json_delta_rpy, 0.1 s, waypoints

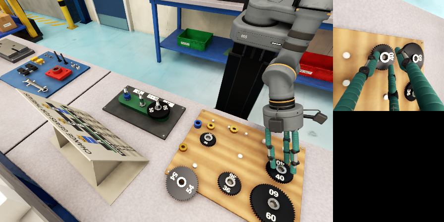R 545 294 884, 34 45 -82, 49 66 57, 48. Base. Camera 947 140 1436, -52 -41 -75, -58 81 -5

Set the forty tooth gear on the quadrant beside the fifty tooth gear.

{"arm": {"position": {"x": 4.8, "y": 7.5, "z": -15.6}, "rotation": {"roll": -0.1, "pitch": 0.2, "yaw": -0.9}, "grip": 0.24}, "base": {"forward": 0.0, "left": 0.6, "turn_left": 0.0}}
